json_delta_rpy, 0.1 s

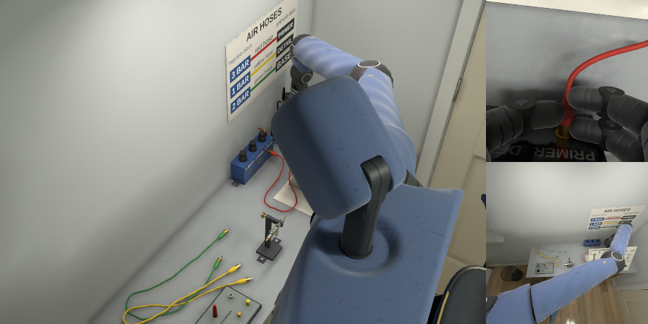R 512 -1055 37, 4 0 -100, 9 100 1, 3, tips 0 -14 158, 15 9 161, -15 13 160. Base. Camera -26 471 1391, 32 -66 -68, -90 -44 -1

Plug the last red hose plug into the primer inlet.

{"arm": {"position": {"x": -5.1, "y": 0.3, "z": -1.2}, "grip": 0.00}, "base": {"forward": 0.1, "left": -0.1, "turn_left": 0.1}}
